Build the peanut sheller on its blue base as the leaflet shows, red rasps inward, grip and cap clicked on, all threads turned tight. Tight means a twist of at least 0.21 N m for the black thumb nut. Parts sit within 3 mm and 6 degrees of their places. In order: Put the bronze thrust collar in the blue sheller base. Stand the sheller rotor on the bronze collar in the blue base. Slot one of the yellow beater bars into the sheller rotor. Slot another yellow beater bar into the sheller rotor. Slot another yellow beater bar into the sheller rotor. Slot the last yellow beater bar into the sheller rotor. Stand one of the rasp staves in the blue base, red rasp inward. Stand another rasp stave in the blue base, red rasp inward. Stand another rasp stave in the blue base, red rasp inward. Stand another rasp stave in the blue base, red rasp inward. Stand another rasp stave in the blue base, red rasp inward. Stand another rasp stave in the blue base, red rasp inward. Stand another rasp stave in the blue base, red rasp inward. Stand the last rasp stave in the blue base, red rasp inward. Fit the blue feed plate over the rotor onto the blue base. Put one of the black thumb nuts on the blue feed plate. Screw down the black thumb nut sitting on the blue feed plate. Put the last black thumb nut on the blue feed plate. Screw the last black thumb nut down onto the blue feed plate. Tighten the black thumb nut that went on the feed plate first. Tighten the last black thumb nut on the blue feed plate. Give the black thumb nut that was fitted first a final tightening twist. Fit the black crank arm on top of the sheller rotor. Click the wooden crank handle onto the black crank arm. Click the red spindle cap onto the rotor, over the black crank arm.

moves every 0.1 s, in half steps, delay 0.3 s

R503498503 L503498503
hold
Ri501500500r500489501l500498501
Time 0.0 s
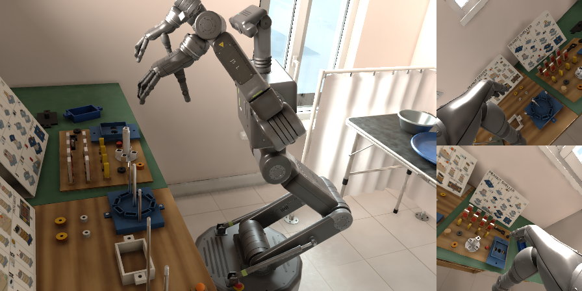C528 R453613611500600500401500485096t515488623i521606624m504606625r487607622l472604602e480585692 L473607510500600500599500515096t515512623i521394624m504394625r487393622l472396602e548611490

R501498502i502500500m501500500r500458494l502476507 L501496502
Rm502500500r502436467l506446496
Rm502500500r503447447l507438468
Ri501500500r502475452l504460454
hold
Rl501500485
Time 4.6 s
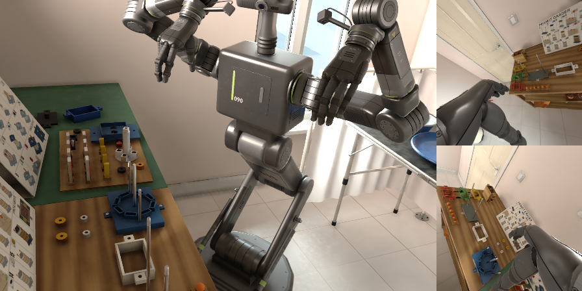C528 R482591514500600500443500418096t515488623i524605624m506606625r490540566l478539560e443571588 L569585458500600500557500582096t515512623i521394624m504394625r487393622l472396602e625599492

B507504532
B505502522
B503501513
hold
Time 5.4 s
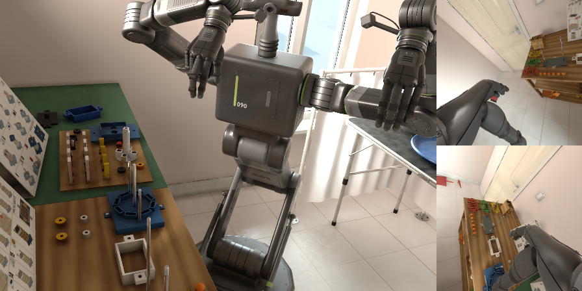C528 R500591497500600500460500408096t515488623i524605624m506606625r490540566l478539560e447571561 L596584459500600500540500592096t515512623i521394624m504394625r487393622l472396602e644599502

hold
hold
hold
hold
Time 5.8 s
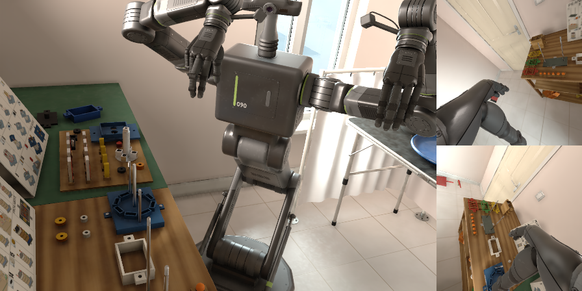C528 R500591497500600500460500408096t515488623i524605624m506606625r490540566l478539560e447571561 L596584459500600500540500591096t515512623i521394624m504394625r487393622l472396602e644599502

R501500504501500497500
R508504504502498493500
R516508503502496487500e496506499
R523510505502494482500e492508501
R528512507504492475500e490510501
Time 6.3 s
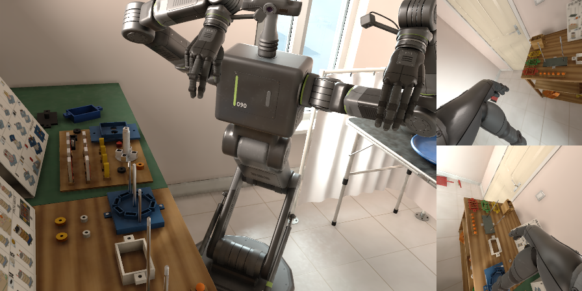C528 R500591497501600501460501408096t515488623i524605624m506606625r490540566l478539560e447571561 L596584459500600500540500591096t515512623i521394624m504394625r487393622l472396602e644599502

R535512511506492468500e487514500
R544512512508492461500e485518499
R552508516511492456500e485520499
R556504521514492449500e481524500
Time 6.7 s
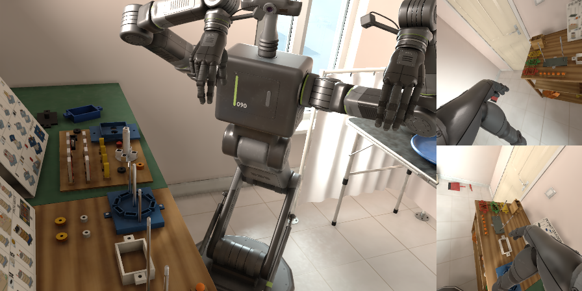C528 R506594497516599504465509407096t515488623i524605624m506606625r490540566l478539560e446573561 L596584459500600500540500591096t515512623i521394624m504394625r487393622l472396602e644599502

R559496524516494442500e480524503
R561486526519496437500e477530501
R561474530521498432500e475534502
R560458533526500426500e475536502
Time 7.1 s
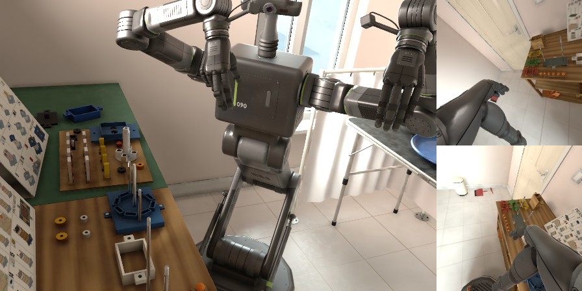C528 R518595501545588513476526407096t515488623i524605624m506606625r490540566l478539560e442577561 L596585459500600500540500591096t515512623i521394624m504394625r487393622l472396602e644599502

R551442531532502420500e473536507
R538426525537506416500e473540507
R523414518542510412500e473540509
R504402507547512408500e472542512
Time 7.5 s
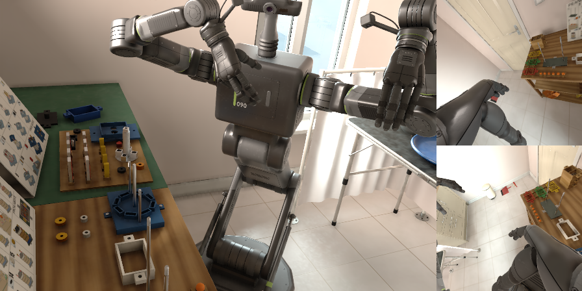C528 R532588507581553525495548413096t515488623i524605624m506606625r490540566l478539560e438583561 L596584459500600500540500591096t515512623i521394624m504394625r487393622l472396602e644599502

R481394494554514404500e472548512
R454394477560518402500e473550513
R428404461566520402500e470552517
R402416442572522402500e472548522
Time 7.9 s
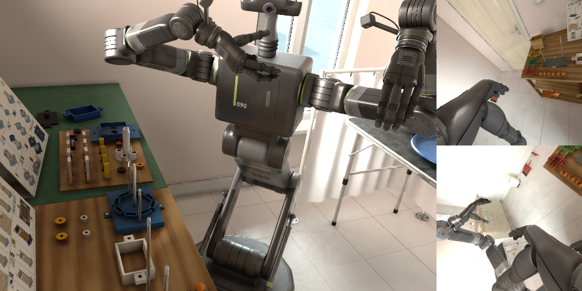C528 R537568509596489525526566430096t515488623i524605624m506606625r490540566l478539560e432591563 L596584459500600500540500591096t515512623i521394624m504394625r487393622l472396602e644599502

R381440428577522402500e474546524
R364468422579522404500e474546528
R353492427576522407500e473548532
R354512442570522415500
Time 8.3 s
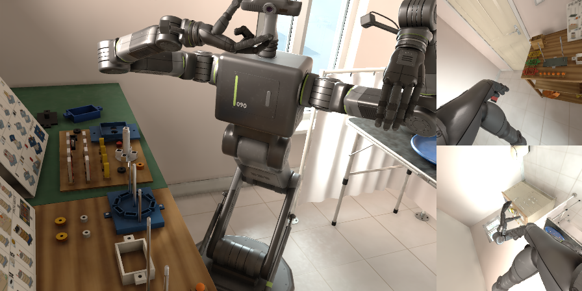C528 R520547498567426490563563455096t515488623i524605624m506606625r490540566l478539560e427600567 L596584459500600500540500591096t515512623i521394624m504394625r487393622l472396602e644599502

R359532459567522424500
R369548475565522431500e474528549
R382562489565520438500e477524550
R399578502566516444500e481520549
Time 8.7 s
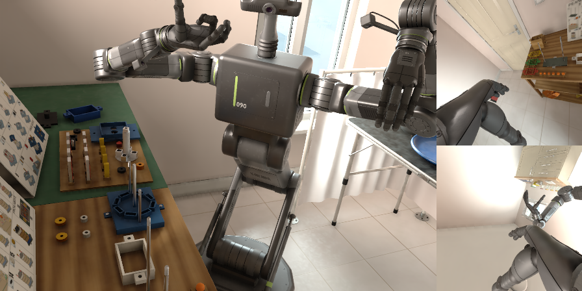C528 R489546482509419441589533469096t515488623i524605624m506606625r490540566l478539560e421608573 L596584459500600500540500591096t515512623i521394624m504394625r487393622l472396602e644600502

R417590516565512448500e481520551
R431602528568510452500e484514552
R450608540570508457500e484512554
R466608556569504462500e488508553
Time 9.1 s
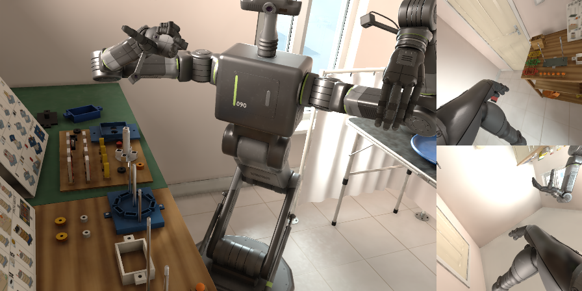C528 R465562479473458413594508466096t515488623i524605624m506606625r490540566l478539560e417613584 L596584459500600500540500591096t515512623i521394624m504394625r487393622l472396602e644599502

R483610569569502466500e489510550
R496604582566498471500e492504551
R507598595568494475500e493506549
R514588603564492478500
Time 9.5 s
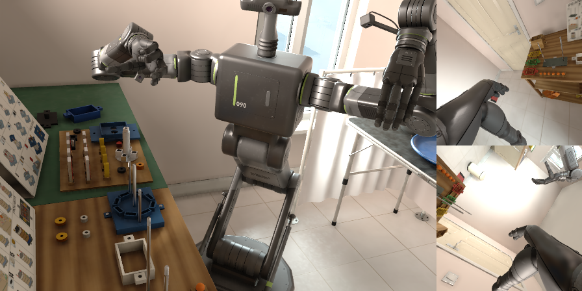C528 R455587487464512408593498463096t515488623i524605624m506606625r490540566l478539560e413616595 L596584459500600500540500591096t515512623i521394624m504394625r487393622l472396602e644599502

R520580609561488481500
R524568614560486484500
R527558618559484486500
R527548618556484490500e501502534
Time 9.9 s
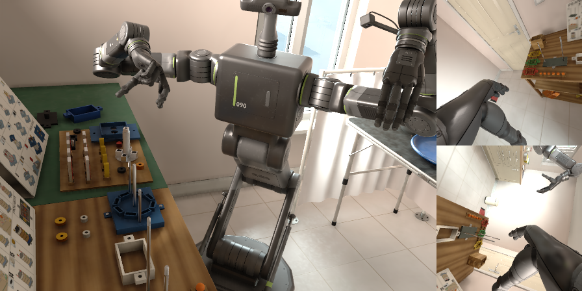C528 R457608507473557422594498466096t515488623i524605624m506606625r490540566l478539560e412618606 L596584459500600500540500591096t515512623i521394624m504394625r487393622l472396602e644600502

R526538616550482492500e502504531
R523530612546482493500
R519522607544482493500
R518514602540482495500
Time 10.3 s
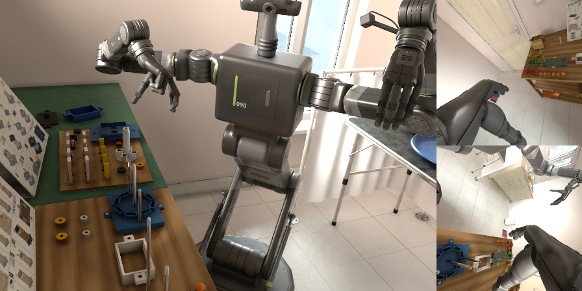C528 R463621532486584448597501477096t515488623i524605624m506606625r490540566l478539560e412617616 L596584459500600500540500591096t515512623i521394624m504394625r487393622l472396602e644599502

R514508592537482496500
R511504583532482495500
R508502573528484497500
R507500563525486498500
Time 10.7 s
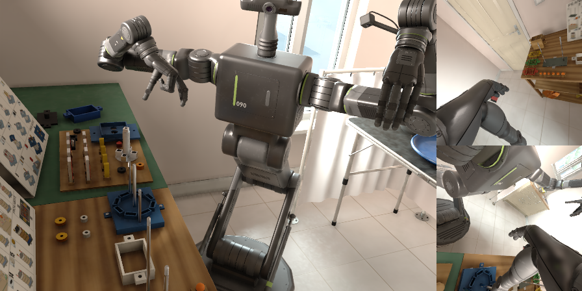C528 R468626555495596473599502490096t515488623i524605624m506606625r490540566l478539560e413617623 L596584459500600500540500591096t515512623i521394624m504394625r487393622l472396602e644599502

R506498555521488499500
R502496544516490499500
R501496534512492498500
R501498523508494499500
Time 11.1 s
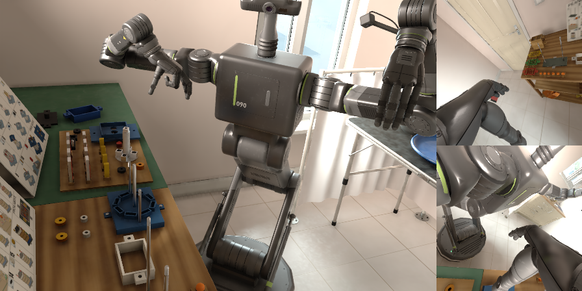C528 R470627571499600492600501501096t515488623i524605624m506606625r490540566l478539560e413616628 L596584459500600500540500591096t515512623i521394624m504394625r487393622l472396602e644599502

R501498515506496500500
hold
hold
hold
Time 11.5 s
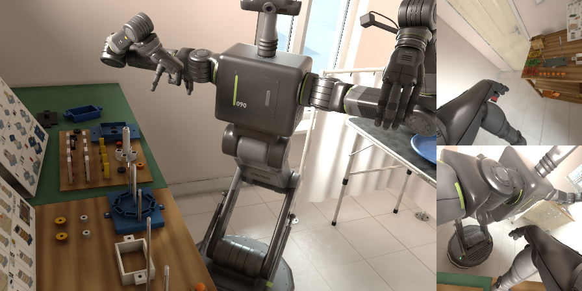C528 R470626577500600499600501507096t515488623i524605624m506606625r490540566l478539560e414615630 L596584459500600500540500591096t515512623i521394624m504394625r487393622l472396602e644599502

hold
R488506496504500501500t500502501i500495501m500498500
R477512493509500501500t500507501i500489501m500492500
R471528491513500500500t500511501i500486501m500488500
R473542490513500500500t500512501i500488500m500488500
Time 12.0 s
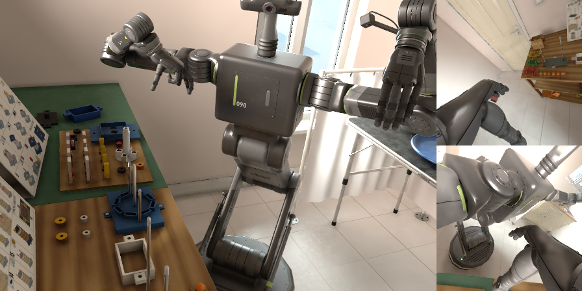C528 R470626578500600500600500507096t515488623i524605624m506606625r490540566l478539560e414615630 L596584459500600500540500591096t515512623i521394624m504394625r487393622l472396602e644599502

R474554492511500501500t500513500i500489500m500488500
R474554492509500501500t500512500i500489500m500488500
R477552493509500501500t500512500i500489500m500488500
R478552493511500502500t500512500i500494500m500488500
